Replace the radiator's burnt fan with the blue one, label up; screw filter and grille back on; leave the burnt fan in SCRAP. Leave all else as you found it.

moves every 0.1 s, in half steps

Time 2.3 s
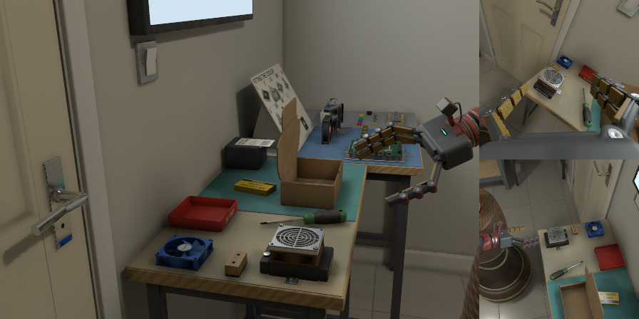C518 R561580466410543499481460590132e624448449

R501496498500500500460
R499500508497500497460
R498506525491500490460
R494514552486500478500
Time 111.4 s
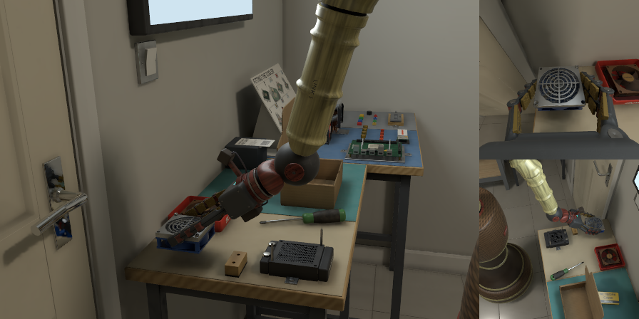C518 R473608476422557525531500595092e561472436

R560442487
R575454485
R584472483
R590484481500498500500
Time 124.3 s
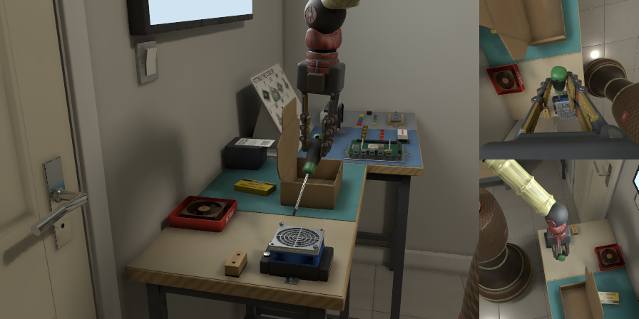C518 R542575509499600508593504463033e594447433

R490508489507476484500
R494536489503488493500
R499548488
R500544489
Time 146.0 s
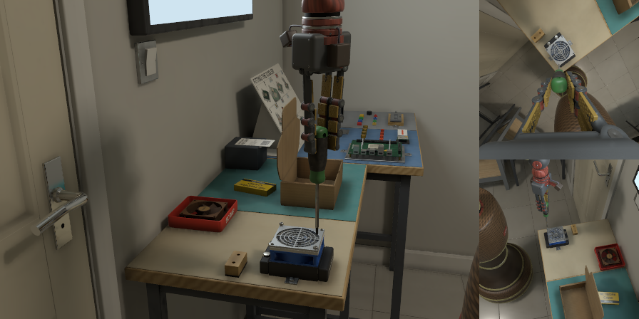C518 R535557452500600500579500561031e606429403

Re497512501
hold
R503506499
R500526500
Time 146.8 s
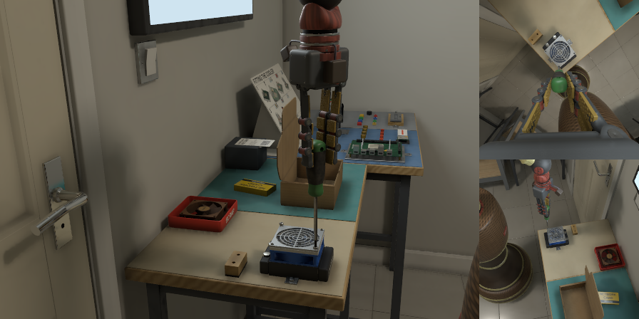C518 R534564452500600500586500551031e603431406

R505506498499602502500
R504504500500614500500
R503504499497614501500
R504504500499614502500
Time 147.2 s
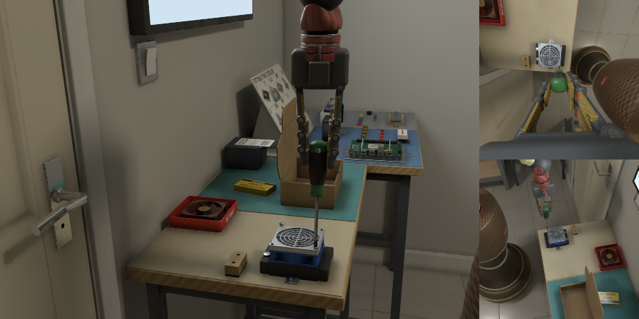C518 R535564452501600500596500472031e603431406

R505504498499614502500
R505504498499614502500
R503504499499614502500
R503504499499616502500
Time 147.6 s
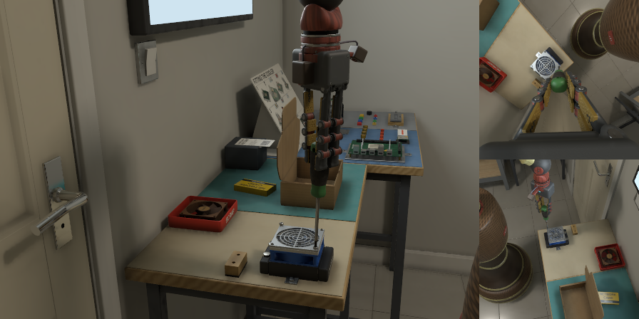C518 R535564452501600500544500410031e603431406

R503504499501616503500
R503504499500614504500
R504504500500614504500
R504504500501614503500
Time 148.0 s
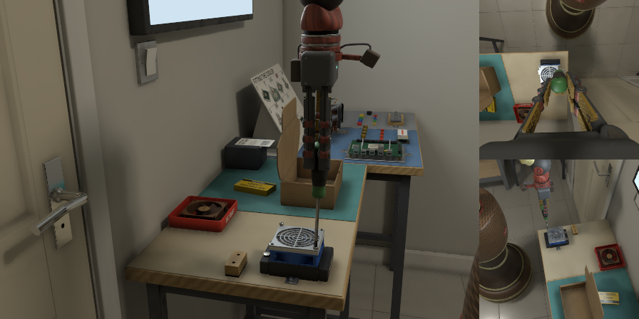C518 R535564452500600500462500407031e603431406

R503504499501616503500
R502504501501616503500
R502504501501614503500
R504504502501614503500
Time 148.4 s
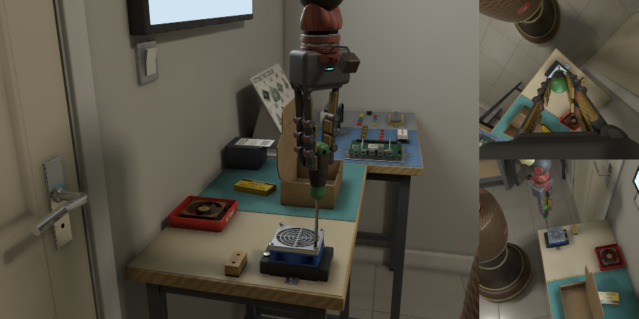C518 R534564452500600500406500466031e603431406

R504504502501614503500
R504504502501616503500
R503504499502616501500
R503504499502614501500
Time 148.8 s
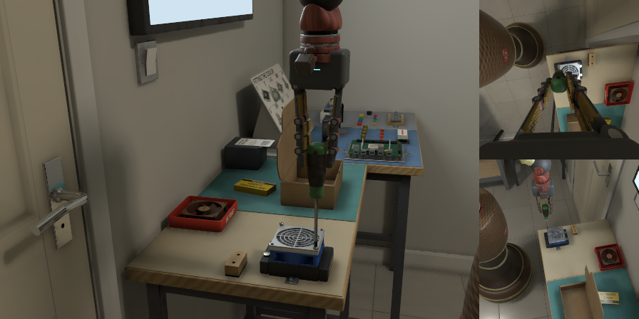C518 R534564452500600500412500547031e603431406

R504504502501614503500
R504504502499614502500
R504498502499590502500
R504486500502546501500
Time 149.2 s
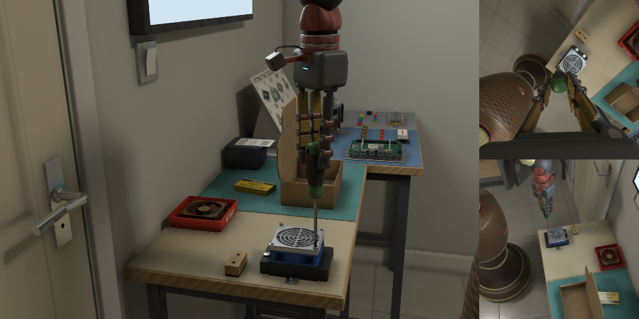C518 R534564452500600500463500593031e603431406

R504482500502488501500
R503484499502432501500
R505494498501400498500
R504496500501388498500
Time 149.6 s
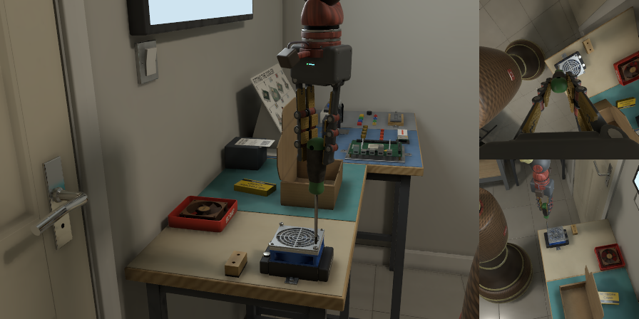C518 R534562451500600501422500563031e604430405

R502498501501386498500
R502498501500388500500
R504498500500388500500
R506496501500386500500
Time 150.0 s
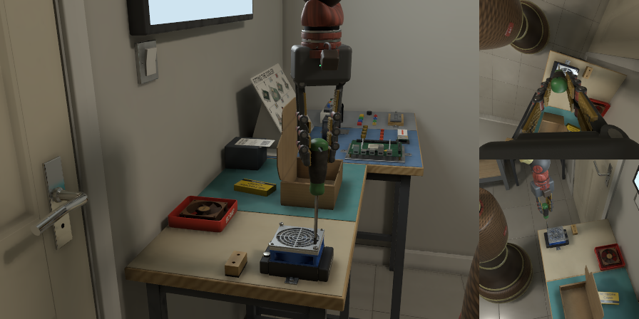C518 R534563452500600500401500484031e604430405

R504496500501386498500
R504496502501388498500
R502498501501388498500
R504498502500386500500
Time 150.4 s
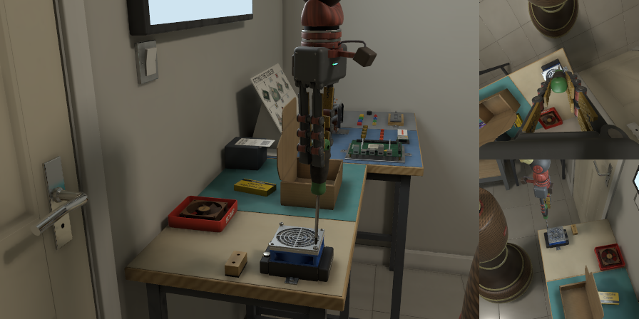C518 R535563452500600500445500416031e604430405

R504496502500386500500
R504496502501386498500
R504498502503386499500
R502498501500386500500
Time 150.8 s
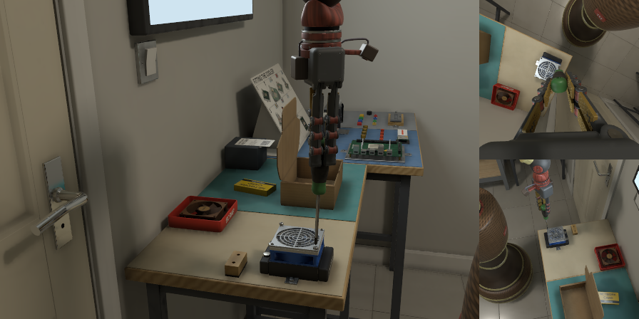C518 R535563452500600501526500403031e604430405

R502496501500386500500
R502496501500386500500
R504498502502388501500
R504498502503388499500
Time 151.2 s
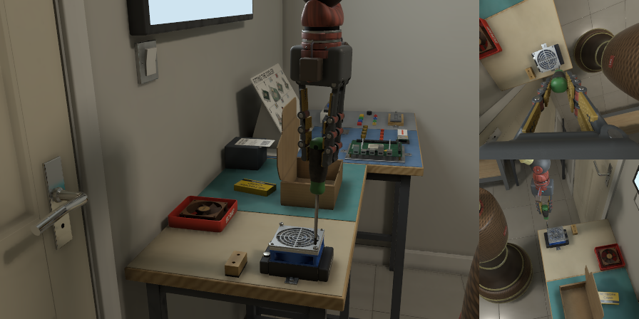C518 R535563452500600500589500454031e604430405

R503498499501386498500
R501496498501386498500
R502496501500386500500
R502496501500386500500
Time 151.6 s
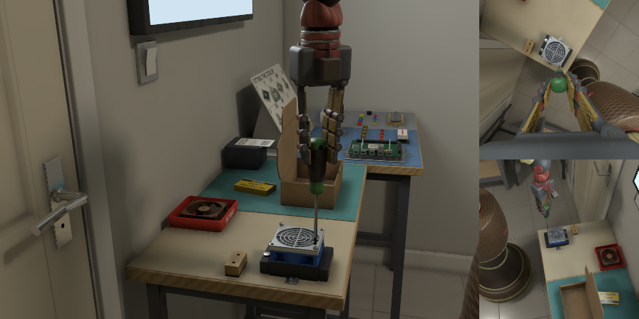C518 R534563452500600500593500535031e604430405

R504502502500412500500
R504512502500456500500
R504514500500514500500
R503506499500568500500
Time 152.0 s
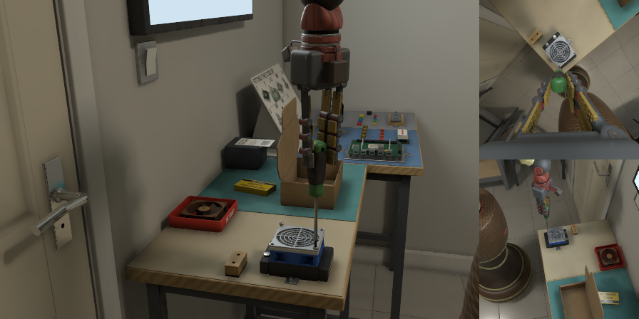C518 R534564452500600500586500550031e603430406

R504506500500602500500
R504504500499614502500
R504504500499616502500
R504504500499616502500
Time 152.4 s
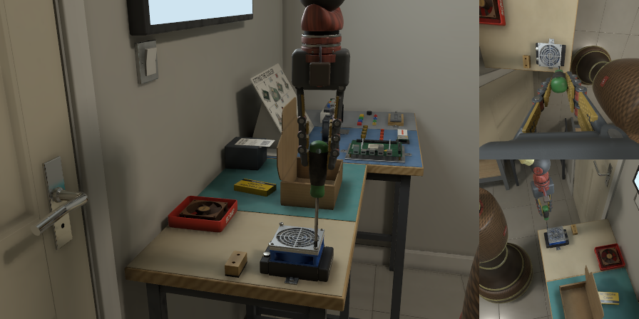C518 R535564452500600501596500472031e603430406

R504504502499616502500
R502504501499616502500
R503504499499616502500
R503504499501614503500
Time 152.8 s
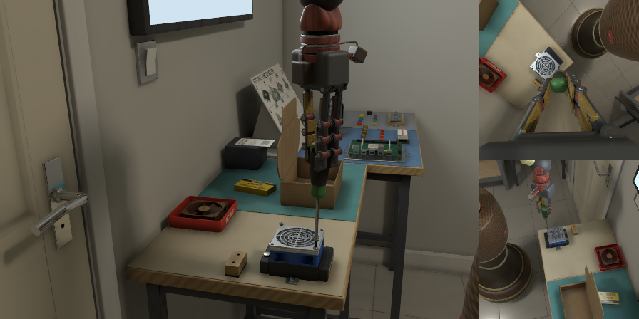C518 R535564452501600500543500410031e602430406

R504504500501614503500
R504504500501616503500
R504504500501616503500
R502504501501616503500
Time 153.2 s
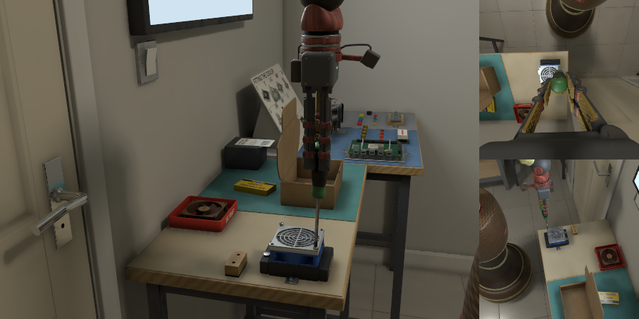C518 R535564452500600500463500407031e603430406

R502504501501616503500
R502504501501616503500
R502504501501616503500
R502504501502616501500
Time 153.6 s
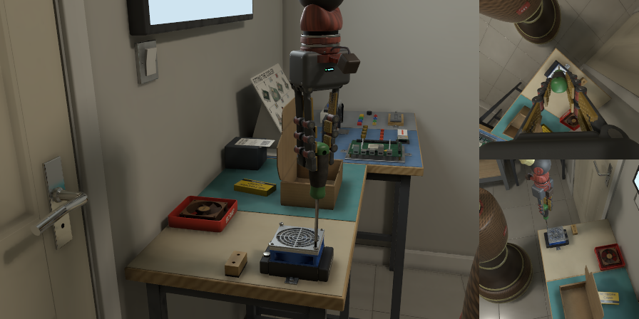C518 R534564452500600500406500466031e602430406

R504504502502616501500
R504504500501616503500
R504504500501616503500
R504504502502614501500
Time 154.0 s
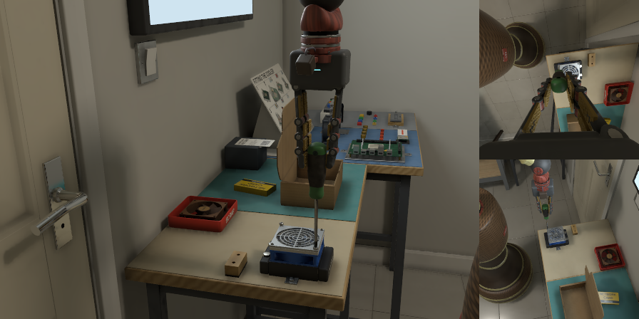C518 R534564452500600500412500547031e602430406

R504504502500614500500
R504504502500616500500
R504504500502592501500
R504504500502546501500
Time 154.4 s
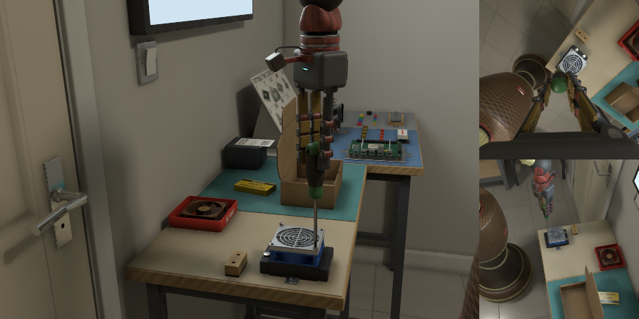C518 R534564452500600500463500593031e602430406

R504504500502514501500
hold
hold
R504494502
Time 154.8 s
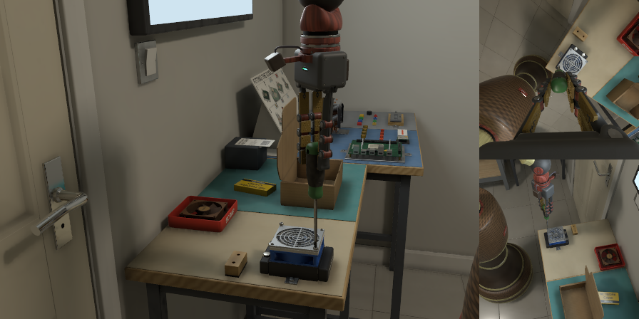C518 R534564452500600500465500594031e602430406

R504484500500494500500
R504484500500458500500
R504490500500420500500
R504496500501400498500
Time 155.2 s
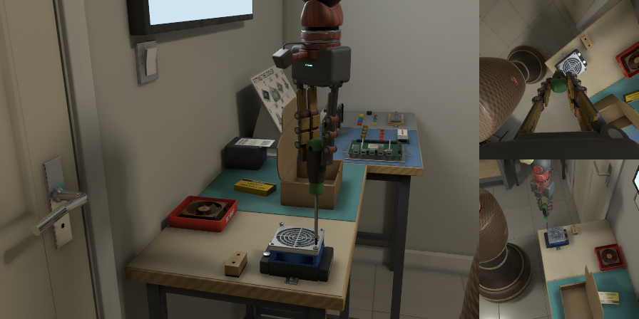C518 R534563452500600500432500573031e604430405

R503498499501396498500
R503498499500396500500
R504498500500398500500
R504496502500398500500
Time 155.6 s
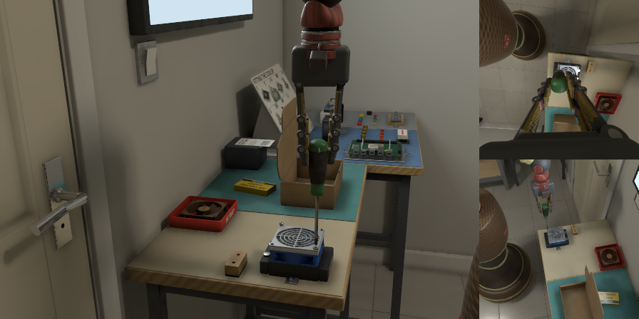C518 R534563451500600500400500506031e604429405

R504496502500396500500
R504498502500396500500
R504498500501396498500
R503498499501396498500
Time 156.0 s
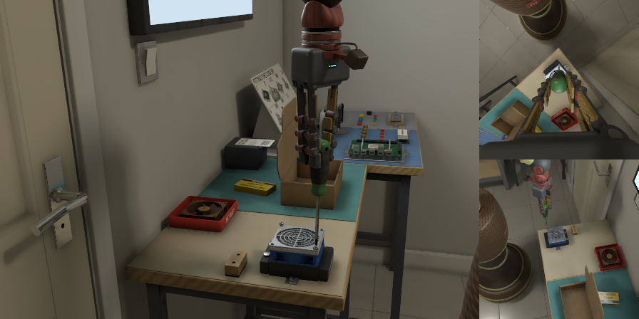C518 R535563452500600500424500435031e603429405

R502496501500396500500
R504498502500396500500
R504498502502396501500
R504498502502396501500
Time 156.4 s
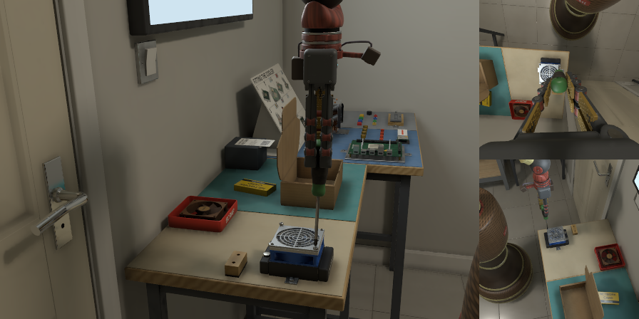C518 R535563452500600500491500400031e603429405

R502496501500396500500
R502496501501396498500
R502498501501404498500
R504506502500440500500
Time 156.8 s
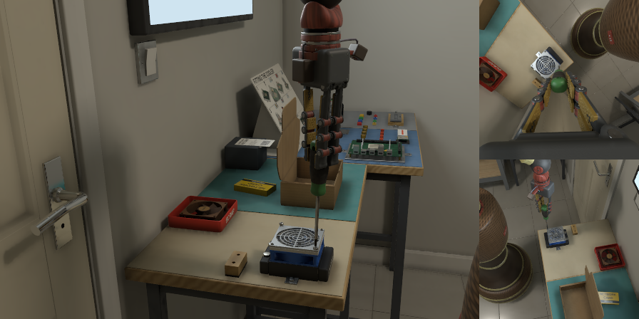C518 R534564452501600500558500418031e603430406

R504512502500484500500
R504510500499538502500
R503508499501582503500
R503508499501604503500
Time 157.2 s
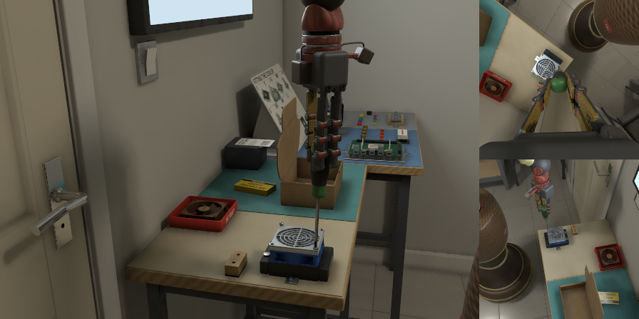C518 R535565452500600500526500404031e602430406

R503506499499608502500
R503506499499608502500
R503506499499610502500
R503506499501610503500
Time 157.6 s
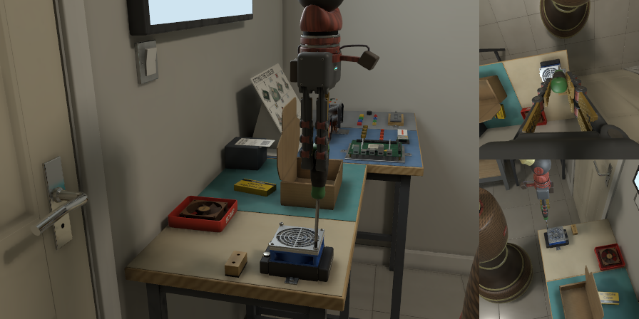C518 R534565452501600500450500413031e602430406

R504506500501608503500
R504506502501608503500
R504506502499608502500
R502506501499608502500
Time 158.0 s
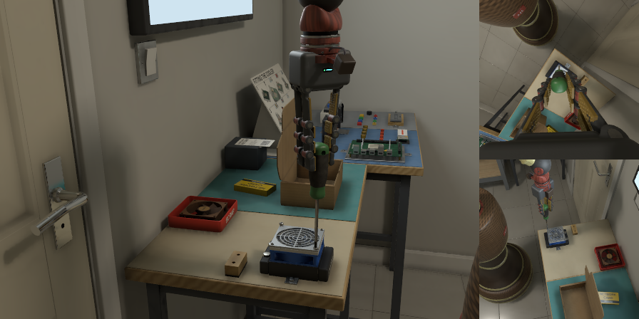C518 R534565452500600499404500473031e602430407

R503506499501610503500
R504506500502610501500
R504506500501610503500
R504506502501610503500
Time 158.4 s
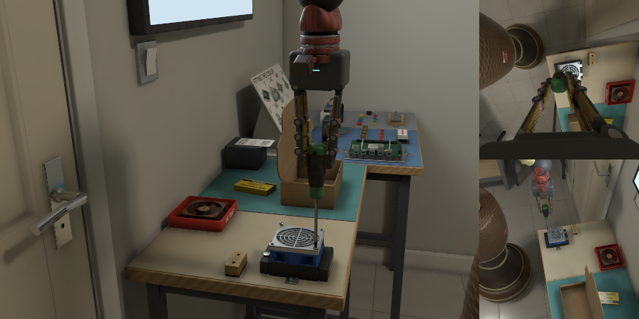C518 R534565452500600500413500549031e602430406

R504506502502610501500
R504506502502610501500
R504506500502604501500
R504506500502570501500
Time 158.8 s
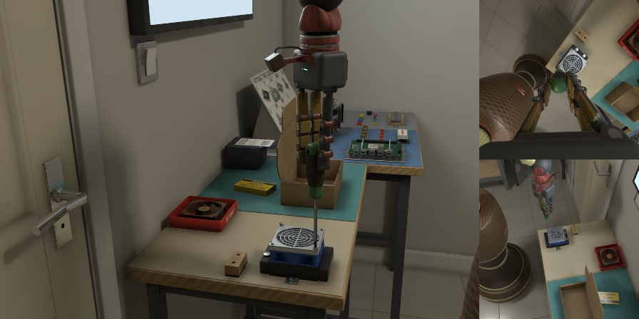C518 R534565452500600500466500594031e602430407

hold
hold
hold
R504476500
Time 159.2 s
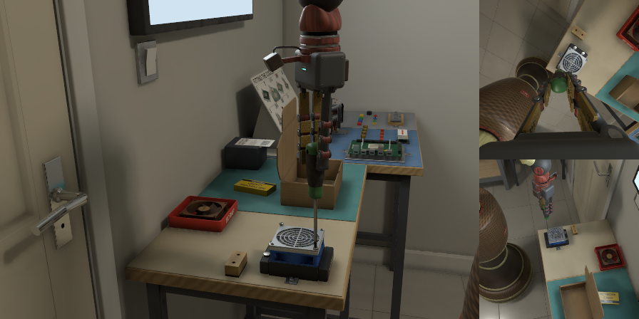C518 R534565452500600500470500595031e602430406

R501452507502504501500
R480446544499490502500
R464464580500472500500
R452494603499462497500
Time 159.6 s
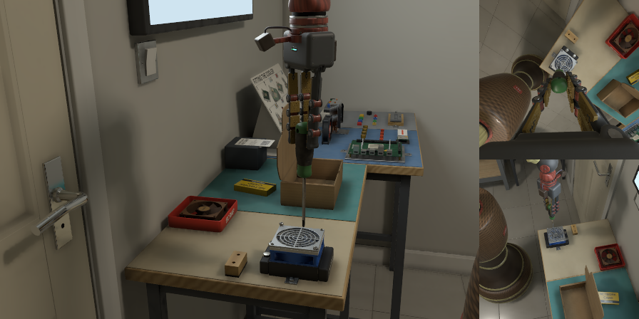C518 R529557463500600500459500591031e600430409

R448498602501456498500
R470498563502432501500
R494494519503408503500
R506490496503396503500
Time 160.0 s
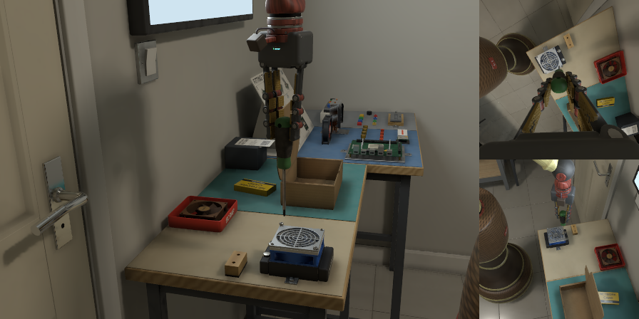C518 R522558474500600500417500556031e592433417

R506492496502394501500
R501498503501394498500
R497502507499394497500
R499500506501394498500
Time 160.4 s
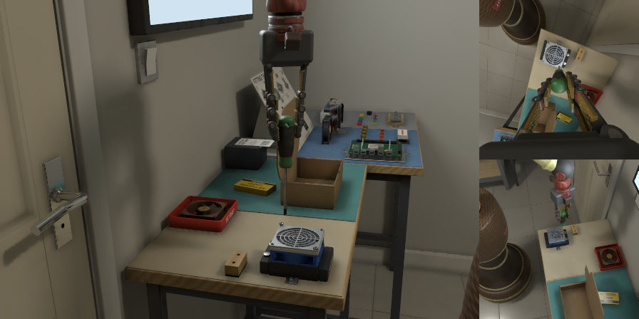C518 R522558475500600500402500481031e592433418

R503496503501394498500
R504494500500394500500
R502496501500394500500
R501496503502394501500
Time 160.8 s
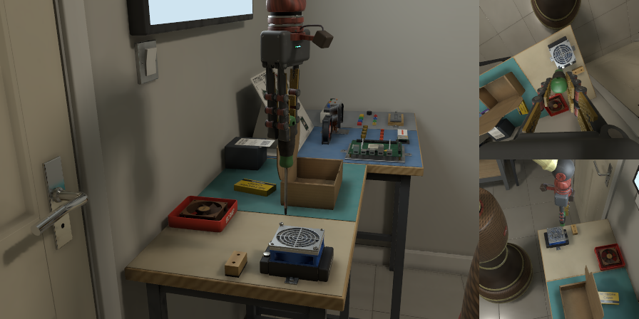C518 R522557475500600500443500418031e592433418

R500496504503394499500
R501496503501394498500
R501498503501394498500
R502498505500394500500
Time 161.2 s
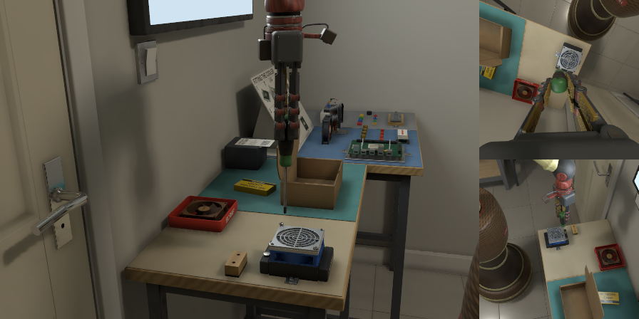C518 R522557476500600500518500402031e591433418

R502496505500394500500
R501496503500394500500
R499496502501392498500
R501496503503392499500
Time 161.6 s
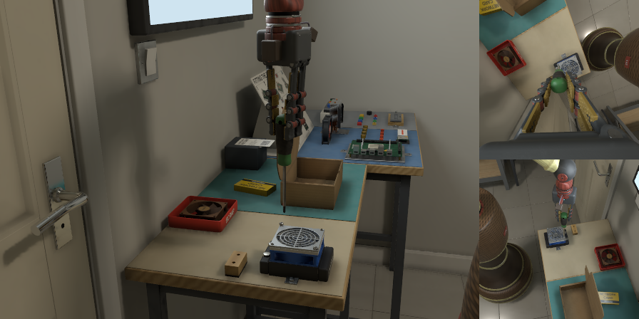C518 R521557477500600500582500443031e591433419

R500496504500394500500
R501498503500394500500
R501498503500394500500
R501496503500394500500
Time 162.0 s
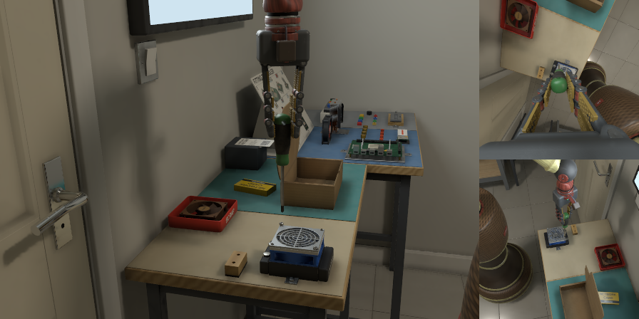C518 R521558477500600500598500518031e590434420

R501494503500402500500
R500496500502438501500
R503496499502476501500
R503496499
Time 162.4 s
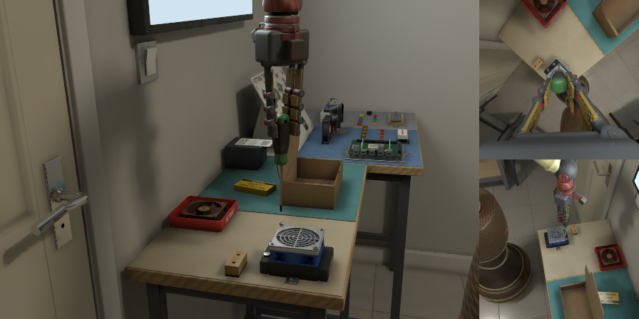C518 R521557478500600501585500553031e590434419

hold
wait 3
R502498501
hold
hold
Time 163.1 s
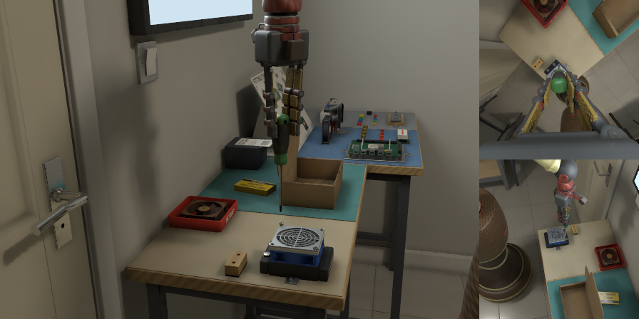C518 R521558478500600500585500553031e590434420

R503496499
hold
R503506499
R502524496498498499500
R502534496
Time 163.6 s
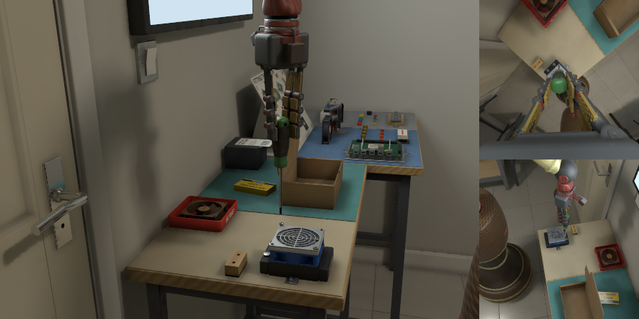C518 R521560478500600500585500553031e589435421

R503530499500500500500
R503516499502526501500
R503504499502570501500
R503504497499602502500
